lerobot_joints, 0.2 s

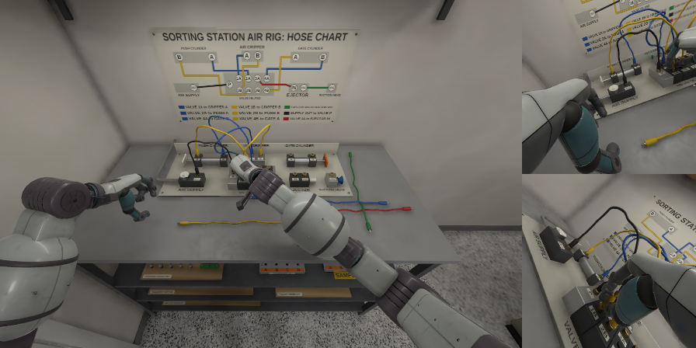R joints 37 20 -48 106 -1 -50 20, 707 72 79, 56 3 -83, 67 57 47, 0, tips 18 52 151, 37 69 155, 7 63 153. L joints 3 35 14 126 45 -79 20, 525 364 116, 7 -26 -96, -100 -5 -6, 35, tips 23 -20 140, 23 -96 141, 9 -54 92. Torso joints 563. Base. Head 0 45. Camera 113 -1 667, 71 0 -71, 0 -100 0
{"right_j1.pos": 36.7, "right_j2.pos": 20.3, "right_j3.pos": -48.3, "right_j4.pos": 105.6, "right_j5.pos": -1.4, "right_j6.pos": -50.0, "right_j7.pos": 20.2, "right_grip.pos": 0, "right_thumb_x.pos": 17.5, "right_thumb_y.pos": 52.5, "right_thumb_z.pos": 150.6, "right_index_x.pos": 36.7, "right_index_y.pos": 69.1, "right_index_z.pos": 155.0, "right_middle_x.pos": 7.3, "right_middle_y.pos": 63.0, "right_middle_z.pos": 152.6, "left_j1.pos": 3.1, "left_j2.pos": 35.1, "left_j3.pos": 14.1, "left_j4.pos": 126.0, "left_j5.pos": 44.9, "left_j6.pos": -79.2, "left_j7.pos": 20.0, "left_grip.pos": 29, "left_thumb_x.pos": 23.1, "left_thumb_y.pos": -20.0, "left_thumb_z.pos": 139.9, "left_index_x.pos": 23.1, "left_index_y.pos": -96.2, "left_index_z.pos": 141.2, "left_middle_x.pos": 8.8, "left_middle_y.pos": -54.0, "left_middle_z.pos": 92.5, "t1.pos": 563.5, "forward.pos": 0.0, "left.pos": 0.0, "turn_left.pos": 0.0, "pan.pos": -0.1, "tilt.pos": 45.0}

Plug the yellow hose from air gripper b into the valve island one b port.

{"right_j1.pos": 36.9, "right_j2.pos": 20.1, "right_j3.pos": -48.5, "right_j4.pos": 104.9, "right_j5.pos": -1.3, "right_j6.pos": -50.0, "right_j7.pos": 20.0, "right_grip.pos": 0, "right_thumb_x.pos": 24.8, "right_thumb_y.pos": 75.4, "right_thumb_z.pos": 140.9, "right_index_x.pos": 30.7, "right_index_y.pos": 52.4, "right_index_z.pos": 148.3, "right_middle_x.pos": 7.2, "right_middle_y.pos": 52.7, "right_middle_z.pos": 147.0, "left_j1.pos": 3.5, "left_j2.pos": 35.1, "left_j3.pos": 14.0, "left_j4.pos": 125.9, "left_j5.pos": 44.9, "left_j6.pos": -79.2, "left_j7.pos": 20.0, "left_grip.pos": 29, "left_thumb_x.pos": 22.5, "left_thumb_y.pos": -19.7, "left_thumb_z.pos": 139.8, "left_index_x.pos": 22.5, "left_index_y.pos": -96.7, "left_index_z.pos": 141.1, "left_middle_x.pos": 8.8, "left_middle_y.pos": -53.3, "left_middle_z.pos": 92.2, "t1.pos": 562.5, "forward.pos": 0.0, "left.pos": 0.0, "turn_left.pos": 0.0, "pan.pos": 0.0, "tilt.pos": 45.0}
